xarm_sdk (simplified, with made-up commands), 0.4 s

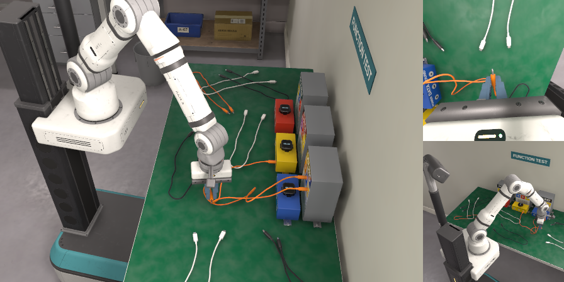R 520 -245 102, 0 -1 -100, -95 -31 0, 9. Base. Camera 719 -1058 1090, -17 71 -68, 97 23 0
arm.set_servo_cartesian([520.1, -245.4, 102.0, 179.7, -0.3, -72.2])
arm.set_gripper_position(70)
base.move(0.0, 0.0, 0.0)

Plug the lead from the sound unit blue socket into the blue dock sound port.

arm.set_servo_cartesian([587.1, -221.1, 106.5, 179.7, -0.3, -38.2])
arm.set_gripper_position(0)
base.move(0.1, 0.0, 0.0)
